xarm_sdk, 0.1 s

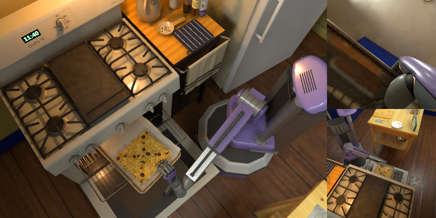R 550 402 613, 77 -61 20, -20 7 98, 26, tips 13 13 125, 21 55 121, 4 54 123, -12 50 120, -28 72 107. Camera 487 747 2111, 4 -42 -91, -99 -11 0
arm.set_servo_cartesian([550.2, 402.2, 612.8, 78.6, -3.8, 52.1])
arm.set_gripper_position(237)
arm.move_thumb(12.5, 13.4, 125.3)
arm.move_index(20.8, 54.9, 121.1)
arm.move_middle(4.1, 53.7, 122.6)
arm.move_ring(-12.4, 50.0, 119.9)
arm.move_little(-27.8, 71.6, 107.4)

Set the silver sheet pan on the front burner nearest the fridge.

arm.set_servo_cartesian([550.8, 401.8, 610.6, 78.9, -4.1, 52.1])
arm.set_gripper_position(252)
arm.move_thumb(14.5, 23.4, 122.3)
arm.move_index(20.8, 71.9, 123.1)
arm.move_middle(4.1, 69.7, 122.6)
arm.move_ring(-14.4, 68.0, 119.9)
arm.move_little(-26.8, 72.7, 107.4)
